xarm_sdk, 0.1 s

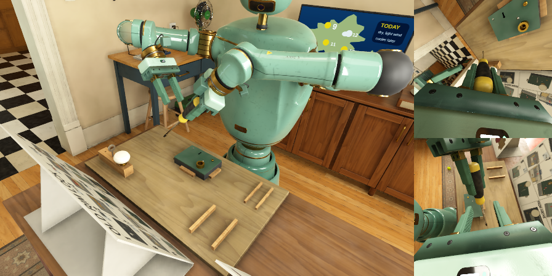R 473 -57 239, 14 68 -72, 98 0 19, 46. L 468 9 221, 12 -63 -77, 70 60 -39, 29. Base. Camera 938 426 551, -66 -50 -56, -62 78 4
right.set_servo_cartesian([472.9, -57.0, 239.0, 165.3, -41.5, 99.8])
right.set_gripper_position(356)
left.set_servo_cartesian([468.2, 9.5, 220.7, -153.3, 30.8, 145.0])
left.set_gripper_position(224)
base.move(0.0, 0.0, 0.0)

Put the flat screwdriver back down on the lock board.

right.set_servo_cartesian([473.1, -57.0, 239.2, 165.3, -41.6, 99.8])
left.set_servo_cartesian([472.5, 6.2, 221.0, -141.3, 21.3, 166.4])
left.set_gripper_position(3)
base.move(-0.1, 0.0, 0.0)
